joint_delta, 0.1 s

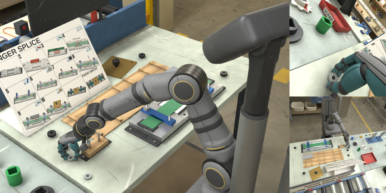R joints 3 23 24 105 -24 17 18, 535 165 7, 0 0 -100, 95 33 0, 21, tips 13 22 105, 20 54 106, 5 56 105. Torso joints 427. Base. Camera -304 761 953, 53 -62 -58, -77 -64 -2

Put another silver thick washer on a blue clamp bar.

R497502497500497498503483t500502500i500496500m500495500 B500500500
